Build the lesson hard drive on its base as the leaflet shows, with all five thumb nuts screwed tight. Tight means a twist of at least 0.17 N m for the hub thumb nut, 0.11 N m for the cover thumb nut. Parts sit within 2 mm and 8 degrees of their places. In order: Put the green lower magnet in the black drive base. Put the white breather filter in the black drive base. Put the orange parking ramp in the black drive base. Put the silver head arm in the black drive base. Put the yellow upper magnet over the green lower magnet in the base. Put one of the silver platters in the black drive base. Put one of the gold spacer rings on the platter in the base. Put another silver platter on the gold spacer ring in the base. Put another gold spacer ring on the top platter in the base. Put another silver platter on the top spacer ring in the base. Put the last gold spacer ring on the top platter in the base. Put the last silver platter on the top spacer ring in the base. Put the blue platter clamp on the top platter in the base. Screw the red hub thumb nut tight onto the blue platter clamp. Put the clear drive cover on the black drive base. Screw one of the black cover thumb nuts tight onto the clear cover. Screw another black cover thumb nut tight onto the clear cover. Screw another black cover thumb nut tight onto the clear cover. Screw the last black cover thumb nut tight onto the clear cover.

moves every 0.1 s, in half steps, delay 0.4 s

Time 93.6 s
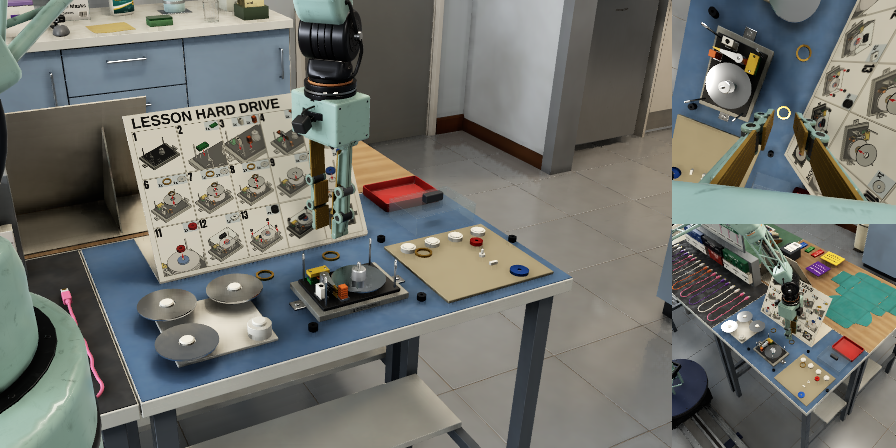C526 R496645556500600500432500573040e474461495

R500538500
R500526498
R500518500
R500510500
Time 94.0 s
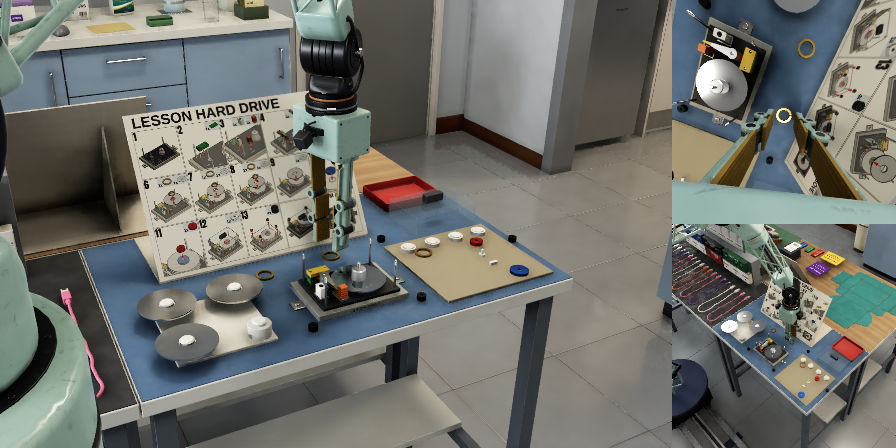C526 R496653556500600499432500573040e475467497

R500502500
hold
hold
R500500500500500500490
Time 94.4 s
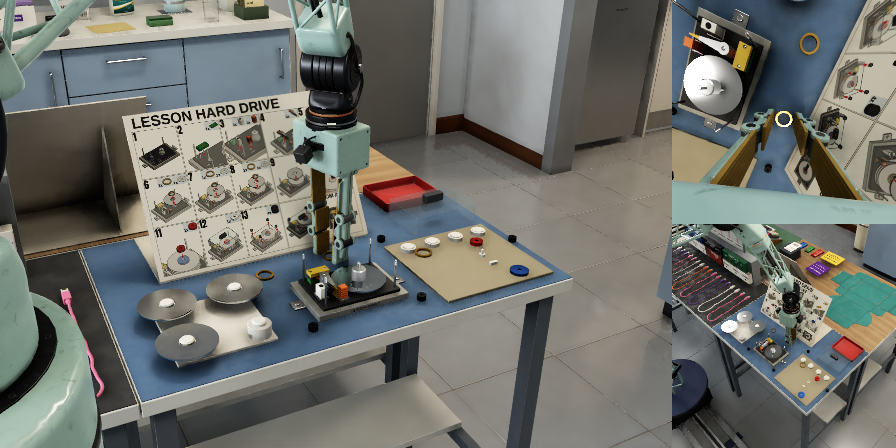C526 R496658556500600500432500573040e476472499

R500500500500500500479
hold
hold
hold
hold
